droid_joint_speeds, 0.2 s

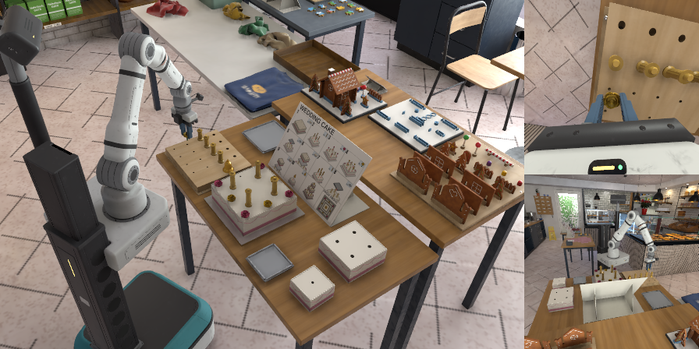R joints -14 29 117 -1 34 22, 517 110 89, 1 0 -100, -14 -99 0, 29. Torso joints 495. Base. Camera -712 -1073 1330, 63 41 -66, 55 -84 1

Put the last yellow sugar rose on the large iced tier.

[0.27, -0.27, 0.18, 0.01, 0.08, -0.28, 0.80, 0.000, 0.000, 0.000, 0.00]
